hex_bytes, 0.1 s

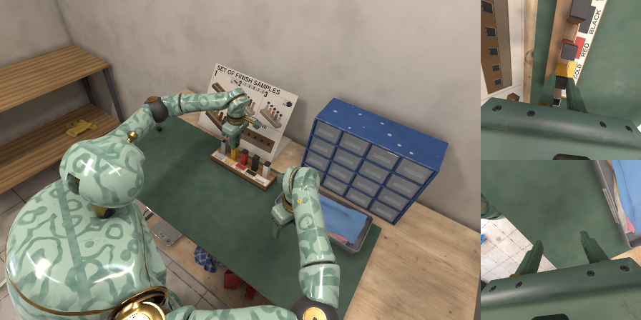R 168 723 426, -1 100 0, 85 1 53, 66. L 15 770 827, 1 100 0, -59 1 -80, 20. Base. Camera 884, 3 72 69, 100 -5 0

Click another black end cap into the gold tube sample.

80080080080080080065C7FD7FE813800800800E55800800800
